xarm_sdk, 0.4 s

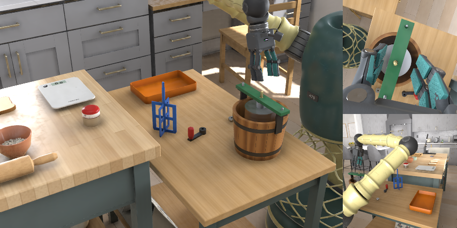R 541 86 312, -1 31 -95, 100 2 0, 58. Camera 1530 1201 1010, -42 -76 -50, -87 50 -2
arm.set_servo_cartesian([540.8, 85.8, 311.8, -180.0, -18.2, 90.9])
arm.set_gripper_position(442)

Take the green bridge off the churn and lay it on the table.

arm.set_servo_cartesian([540.8, 85.8, 291.4, -179.7, -18.7, 90.3])
